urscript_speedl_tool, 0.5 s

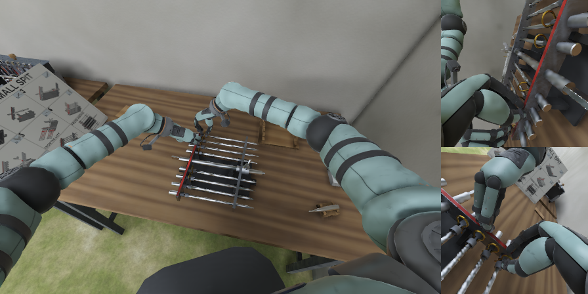R -54 507 486, 0 100 0, -97 0 26, 13, tips 13 26 105, 18 52 105, 3 52 106. L -91 509 430, 25 88 41, -95 15 26, 3, tips 13 -32 104, 18 -47 105, 3 -47 105. Base. Camera 613, 2 78 62, 100 -2 0

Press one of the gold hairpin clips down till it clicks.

speedl(in_tool([0.000, 0.000, 0.005, 0.00, 0.00, 0.00]), a=5) # right
rq_move(236) # right
set_thumb([0.000, 0.011, 0.000]) # right
set_index([0.000, -0.006, 0.000]) # right
set_middle([0.000, -0.010, 0.000]) # right
speedl(in_tool([0.001, 0.000, 0.001, 0.00, 0.00, 0.00]), a=5) # left
rq_move(246) # left
set_thumb([0.000, 0.000, 0.000]) # left
set_index([0.000, 0.000, 0.002]) # left
set_middle([0.000, 0.000, 0.000]) # left
set_base([0.000, 0.000, 0.000])
